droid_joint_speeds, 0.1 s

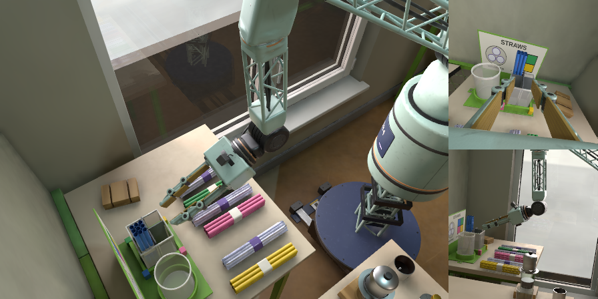R joints -25 57 131 -15 -71 -9, 754 438 946, 67 60 -44, 70 -71 11, 50. Torso joints 220. Base. Camera 517 858 1802, 13 -60 -79, -98 -20 -1

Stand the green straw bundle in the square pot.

[-0.04, -0.22, -0.11, 0.21, 0.99, -0.17, 0.72, 0.000, 0.000, 0.000, 0.00]
